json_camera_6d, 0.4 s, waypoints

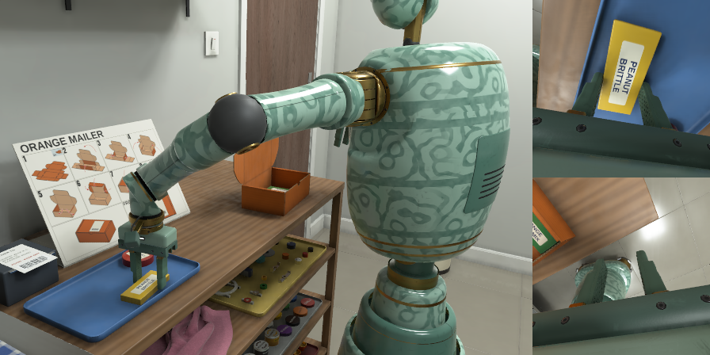R 257 -121 1612, -15 90 40, 68 -20 70, 40. L -246 215 997, -4 95 31, -95 -13 29, 47. Base. Camera 535, 3 -95 -30
{"right": {"position": [0.257, -0.121, 1.612], "rotation": [-0.715, -0.381, 0.587, 0.683, -0.200, 0.702], "gripper": 0.040}, "left": {"position": [-0.246, 0.215, 0.997], "rotation": [-0.321, 0.279, -0.905, -0.946, -0.133, 0.295], "gripper": 0.047}, "base": [0.000, 0.000, 0.000]}

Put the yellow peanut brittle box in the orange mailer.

{"right": {"position": [0.257, -0.121, 1.612], "rotation": [-0.715, -0.381, 0.587, 0.683, -0.200, 0.702], "gripper": 0.040}, "left": {"position": [-0.224, 0.166, 1.017], "rotation": [-0.423, 0.263, -0.867, -0.905, -0.162, 0.392], "gripper": 0.044}, "base": [0.000, 0.000, 0.000]}
